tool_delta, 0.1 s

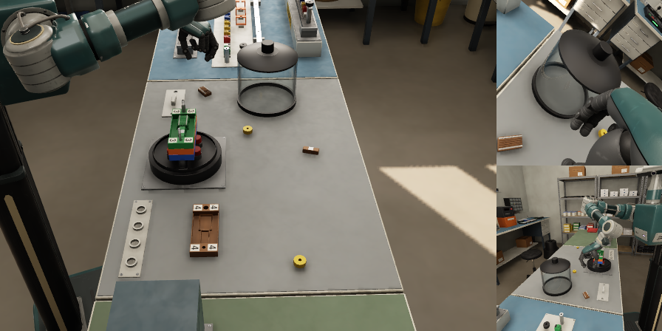R -140 676 1267, 0 100 -1, 100 0 -3, 35, tips 15 22 124, 23 72 125, 6 72 125, -10 40 66, -21 39 60. Base. Camera 832, 0 65 76, 100 0 0

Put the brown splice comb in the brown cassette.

R528502549500501465501t500500500i500500500m500500499r500500500l500501500 B500500500
